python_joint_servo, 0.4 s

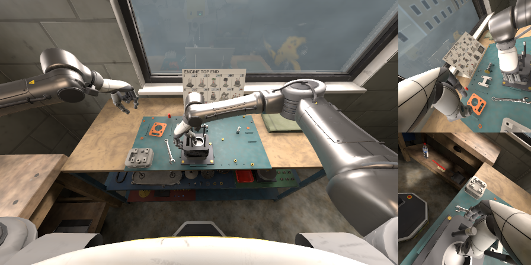R joints 78 30 -86 106 82 -59 0, 516 53 110, -6 -33 -94, -5 95 -32, 52, tips 14 21 134, 25 89 135, 7 89 136, -11 87 131. L joints 53 85 -48 130 77 -55 27, 574 291 297, 0 0 -100, -82 58 0, 11, tips 15 -31 134, 17 -70 135, 7 -47 80, -11 -44 71. Torso joints 822. Base. Head 0 50. Camera 134 3 666, 64 0 -77, 0 -100 0
right.servo_j([1.361, 0.523, -1.494, 1.855, 1.437, -1.038, 0.006])
right.gripper.move(0.052)
right.move_thumb(0.014, 0.021, 0.134)
right.move_index(0.025, 0.089, 0.135)
right.move_middle(0.007, 0.089, 0.136)
right.move_ring(-0.011, 0.087, 0.131)
left.servo_j([0.918, 1.484, -0.842, 2.266, 1.345, -0.959, 0.479])
left.gripper.move(0.011)
left.move_thumb(0.015, -0.031, 0.134)
left.move_index(0.017, -0.070, 0.135)
left.move_middle(0.007, -0.047, 0.080)
left.move_ring(-0.011, -0.044, 0.071)
torso.move(0.822)
base.move(0.000, 0.000, 0.000)
head.move(-0.002, 0.873)

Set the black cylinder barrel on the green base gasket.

right.servo_j([1.363, 0.521, -1.496, 1.853, 1.439, -1.042, 0.008])
right.gripper.move(0.074)
right.move_thumb(0.012, 0.007, 0.134)
right.move_index(0.025, 0.099, 0.135)
right.move_middle(0.007, 0.100, 0.136)
right.move_ring(-0.011, 0.097, 0.131)
left.servo_j([0.918, 1.483, -0.842, 2.265, 1.346, -0.960, 0.478])
left.move_middle(0.007, -0.047, 0.079)
